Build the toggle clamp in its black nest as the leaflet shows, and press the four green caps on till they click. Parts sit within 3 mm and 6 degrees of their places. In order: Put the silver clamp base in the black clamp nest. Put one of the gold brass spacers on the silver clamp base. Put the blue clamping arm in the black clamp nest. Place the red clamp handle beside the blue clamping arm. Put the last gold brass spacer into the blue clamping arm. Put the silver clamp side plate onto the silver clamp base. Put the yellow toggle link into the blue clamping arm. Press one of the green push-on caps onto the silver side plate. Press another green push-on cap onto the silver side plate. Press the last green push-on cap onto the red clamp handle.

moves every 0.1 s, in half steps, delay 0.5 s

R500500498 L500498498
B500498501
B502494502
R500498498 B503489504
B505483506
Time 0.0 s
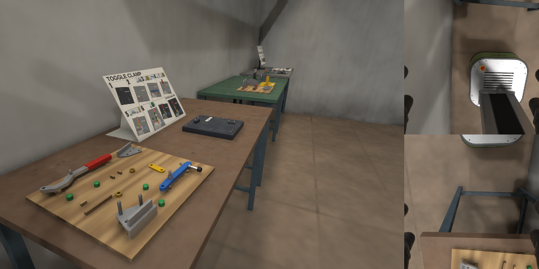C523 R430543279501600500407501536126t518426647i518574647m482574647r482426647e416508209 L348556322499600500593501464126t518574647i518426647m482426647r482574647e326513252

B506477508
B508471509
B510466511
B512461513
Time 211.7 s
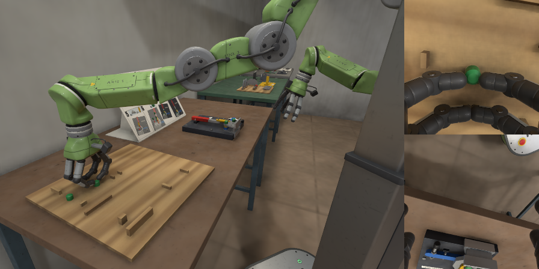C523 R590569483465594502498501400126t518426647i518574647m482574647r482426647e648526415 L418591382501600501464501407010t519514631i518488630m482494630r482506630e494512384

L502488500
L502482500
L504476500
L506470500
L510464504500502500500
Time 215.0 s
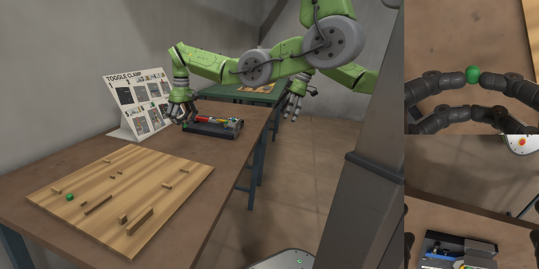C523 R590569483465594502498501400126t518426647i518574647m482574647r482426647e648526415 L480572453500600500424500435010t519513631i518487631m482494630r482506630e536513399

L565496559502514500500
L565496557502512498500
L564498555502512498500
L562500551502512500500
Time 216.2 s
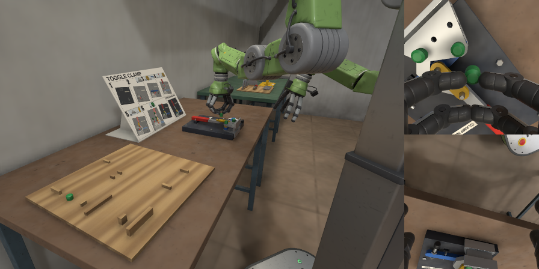C523 R590569483465594502498501400126t518426647i518574647m482574647r482426647e648526415 L520572488500600500409500459010t519513631i518487631m482494630r482506630e542511413

L506512502
L502508500
L500504498
hold
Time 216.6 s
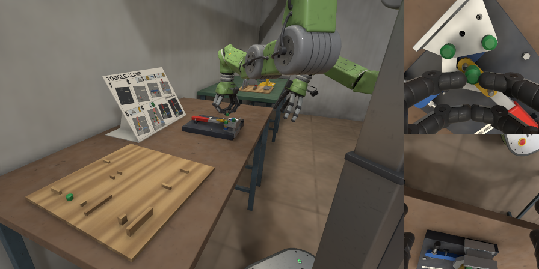C523 R590569483465594502498501400126t518426647i518574647m482574647r482426647e648526415 L527574493500600500407500464010t519513631i518487631m482494630r482506630e544511417

hold
Le498538504
hold
hold
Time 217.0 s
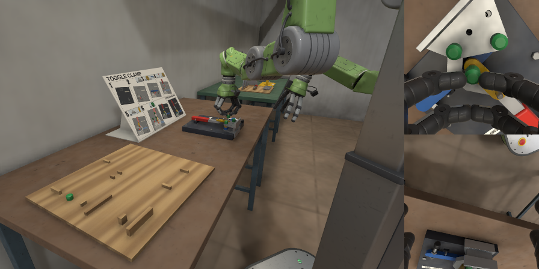C523 R590569483465594502498501400126t518426647i518574647m482574647r482426647e648526414 L528577494500600500407500464010t519513631i518487631m482494630r482506630e544512418

hold
L500500498
hold
hold
L500498498
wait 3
L502500498
L502502498
L500504498
L500504498
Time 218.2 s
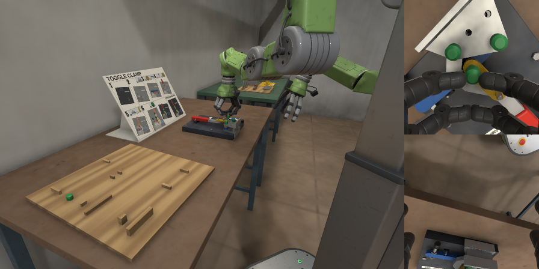C523 R590569483465594502498501400126t518426647i518574647m482574647r482426647e648526415 L528577494500600500407501464010t519513631i518487631m482494630r482506630e544512418

L500502498
L500502500
L500502500
L502502498
L502502496
L500502498
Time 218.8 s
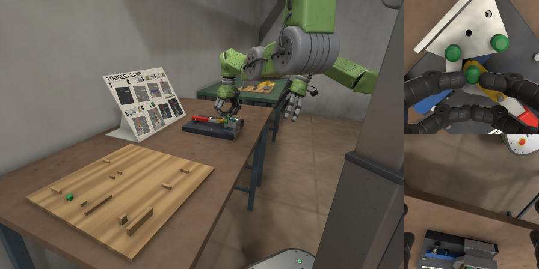C523 R590569483465594502498501400126t518426647i518574647m482574647r482426647e648526415 L528578494500600500407501464010t519513631i518487631m482494630r482506630e544513418

L500504498
L500504498
hold
L500502500
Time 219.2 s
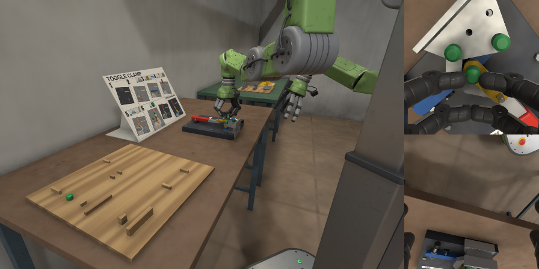C523 R590569483465594502498501400126t518426647i518574647m482574647r482426647e648526415 L528578494500600500407501464010t519513631i518487631m482494630r482506630e544513418

hold
hold
hold
L500500498t500493496i500510494m500510494r500490494
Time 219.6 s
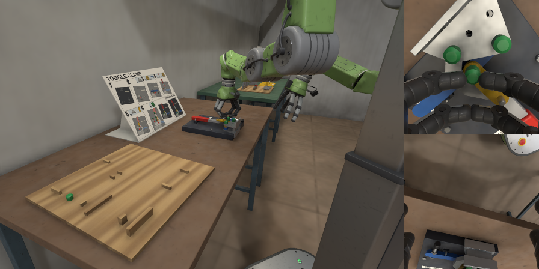C523 R590569483465594502498501400126t518426647i518574647m482574647r482426647e648526415 L528580494500600500407500464010t519513631i518487631m482494630r482506630e544513418

L500502498t500491495i500513493m500513493r500487493
Lm500513492r500487492
L502504498i500514493
hold
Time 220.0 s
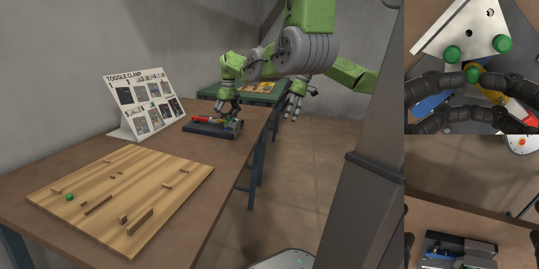C523 R590569483465594502498501400126t518426647i518574647m482574647r482426647e648526415 L528580494500600500407501464010t519513631i518487631m482494630r482506630e544513418

L500506498
L500508496
L502508496
L502510496
L502512496
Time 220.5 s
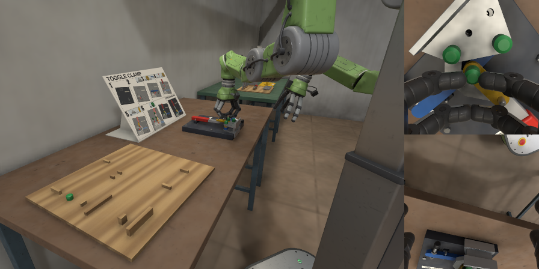C523 R590569483465594502498501400126t518426647i518574647m482574647r482426647e648526415 L528580494500600500407500464010t519513631i518487631m482494631r482505631e544513418

hold
L502510498
L502512498
hold
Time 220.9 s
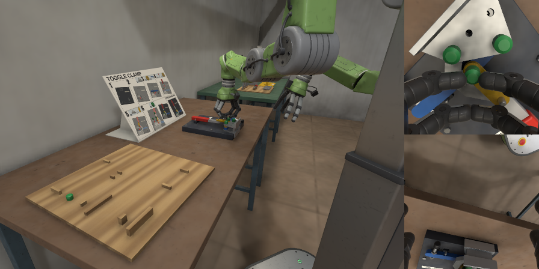C523 R590569483465594502498501400126t518426647i518574647m482574647r482426647e648526415 L528580494500600501407501464010t519513630i518487631m482494631r482505631e544513418

hold
L502508498
L500504498
L500500498
L500498498
L502496498
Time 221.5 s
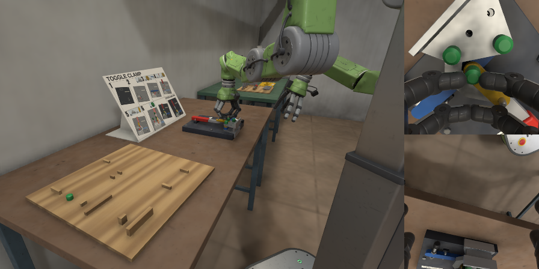C523 R590568483465594502498501400126t518426647i518574647m482574647r482426647e648526415 L528580494500600500407501464010t519514630i518487630m482494631r482505631e544514418

hold
L500496498
L500496498
hold
hold
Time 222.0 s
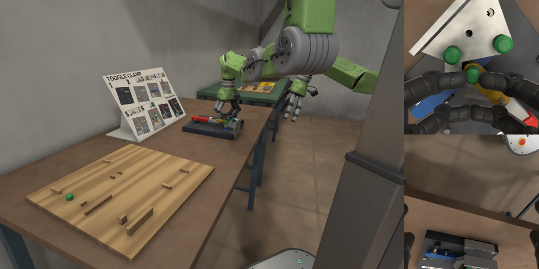C523 R590569483465594502498501400126t518426647i518574647m482574647r482426647e648527415 L528580494501600500407501464010t519513631i518488631m482494631r482505631e544513418

hold
Lt500495497i500507496m500507496r500493496
Lt500501500i500501500m500501500r500499500
Li500499500m500499500r500501500
Lt500502500i500498500m500498500r500502500
Lt500503500i500497500m500498499r500502499
Lt500506499i500494499m500491499r500510499
Lt500508499i500491499m500487499r500514499
